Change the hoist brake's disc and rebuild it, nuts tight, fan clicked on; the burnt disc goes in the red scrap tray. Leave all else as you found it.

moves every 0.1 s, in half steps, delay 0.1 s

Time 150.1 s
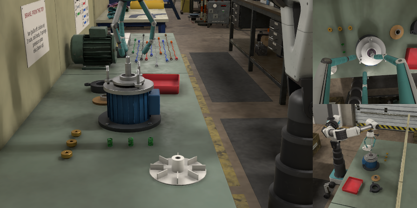C519 R478562542500600499552500585065t500461699i534520699m466519699e525484617

R490552532e508526520
R496578512e496532509
R500588503e493532507
R501584498
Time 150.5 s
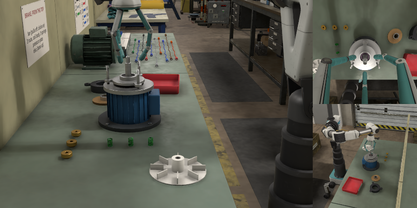C519 R477572546500600500548500588065t500461699i534520699m466519699e526488619

R501568498
R502548497
R502528497
hold
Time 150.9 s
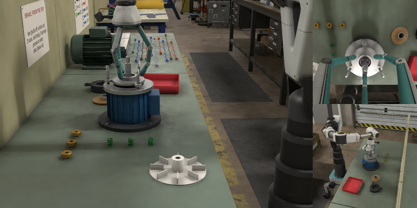C519 R477582546500600500548500588065t500461699i534520699m466519699e524491619

hold
hold
hold
Rt500504500i496498500m504498500
hold
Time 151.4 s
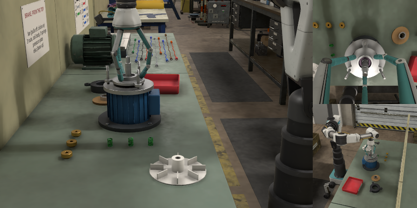C519 R477582546500600500548500587064t500462699i533519699m467519699e524492619

Rt500504500i496498500m504498500
Rt500504500i496497500m504498500
Rt500504500i496497500m504498500
Rt500504500i496497500m504498500
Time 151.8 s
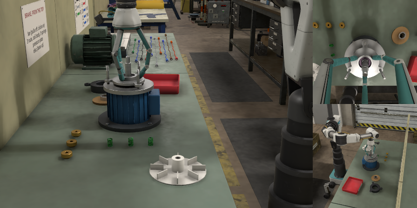C519 R477582546500600500548500587052t500468699i528516700m472516699e524492619

Rt500499500i499500500m501500500
Rt500509498i487493497m513493497
Rt500520494i474485491m526485491
Rt500528492i464479486m535480486
R503488500i465480486
R503470500m534481487
R503448500
R502430497
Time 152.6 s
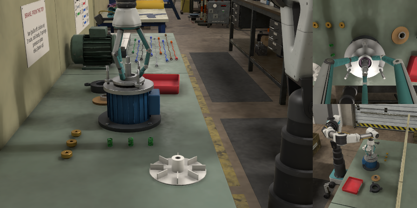C519 R477581546500600500548500588048t500470698i527515699m474515699e524491620

R504420498
R502412497
R504414498e513470499
R502416497e511468495
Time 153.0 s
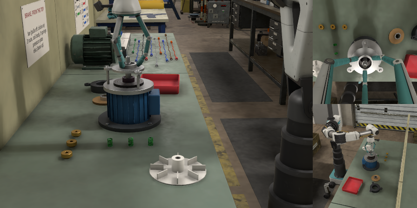C519 R477570546500600500548500588048t500471698i527515699m474515699e526487620

R503426485e504472491
R501438467e492474477
R500458437e474478460
R498482406e455478435
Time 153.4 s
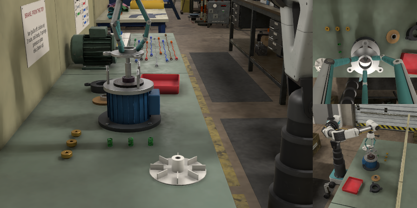C519 R477559544500600500548500588048t500471698i527516699m474515699e525482616

R497504378e440486414
R496522363e434494403
R495536360e432504394
R497546361e435514394
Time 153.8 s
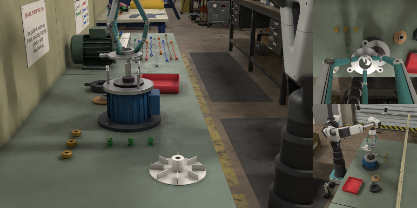C519 R476561525500600500548500587048t500471698i527516699m474515699e515480601

R497554364e441518393
R498560367e445526391
R497566371t500525493i464481486m535482487e449536391
R498572374e455540390
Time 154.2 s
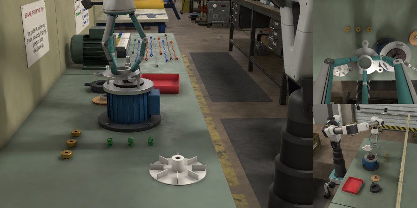C519 R475570504500600501548499587048t500471698i527516699m474515699e506483583

R497578378e459550391
R498584384e465554393
R498594391e471560399
R498602401e475568400
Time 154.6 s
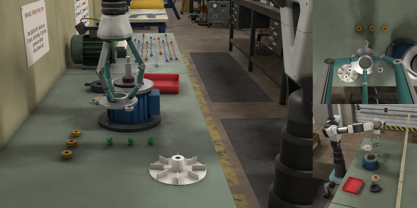C519 R474584485500600501548499587048t500471698i527516699m474515699e500491564

R498608416e482572414
R499612431e487574425
R500604451e490572444
R502588472e494560464
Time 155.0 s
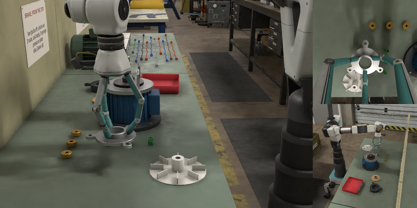C519 R473603471500600501548499587048t500471698i527516699m474515699e497503551

R503562485e496544478
R503538495e498526489
R504520498e499516494
R503506500e498512499
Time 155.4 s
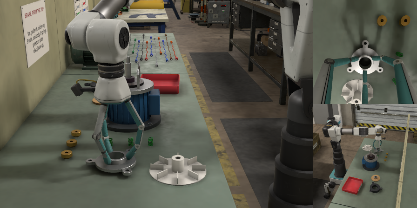C519 R473614469500600500548500588048t500471698i527516699m474515699e497509549

Re500504497
hold
Rt500524493m536483487
hold
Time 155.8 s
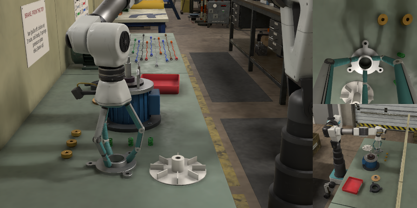C519 R473615469500600500548500588048t500471698i527516699m474516699e497509548

R503500500t500518495i472485491m527487491
Rt500506499i490495498m509495498
Rt500499500i500501500m499500500
Rt500499500i501501500
Rt500499500i501501500m499501500
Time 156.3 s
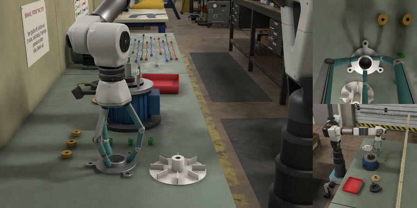C519 R473615469500600500548500588052t500469698i529517700m472517699e497509548

Rt500498500i501501500m499501500
R501496498t500494500i505502500m495503500
R501478498t500493501i505502500m494503500
R502454501
R502420511
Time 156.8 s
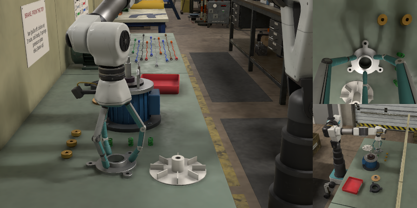C519 R473612469500600500548500588065t500462699i534520699m466520699e497507549

R503394527
R504380549
R507378571
R509386589
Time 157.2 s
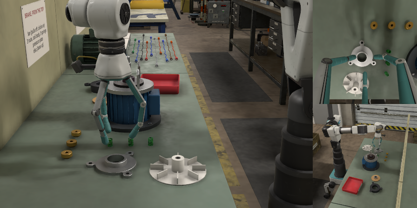C519 R473595475499600500548501587065t500461699i534520699m466520699e498497558

R508392603t500499500e526436606
R509402613e533440611
R510410619
R509420623
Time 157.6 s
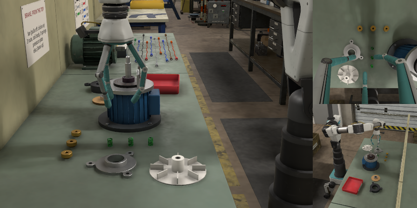C519 R474579493499600500548501587066t500461699i534520699m466520699e503486576

R510426629
R510432632
R511438635
R510446636e565490613
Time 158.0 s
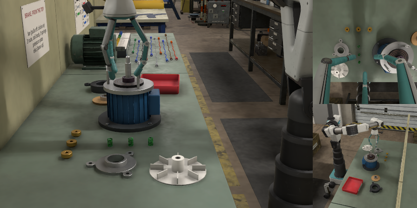C519 R475568514499600499548501587066t500460699i534520699m466520699e511482596

R510452636e570494610
R511464635e570504602
R511478625e567512593
R508498601
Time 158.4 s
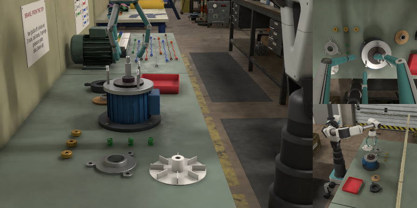C519 R476562536499600499548501587066t500460699i534520699m466520699e522482613

R506520572
R504552539
R503580517
R502596504
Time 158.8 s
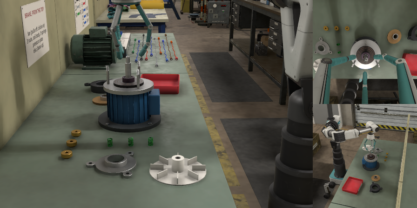C519 R477568546500600500548500588066t500460699i534520699m466520699e526486619

R501596498
R502578497e491530503
R504554498
R504530498
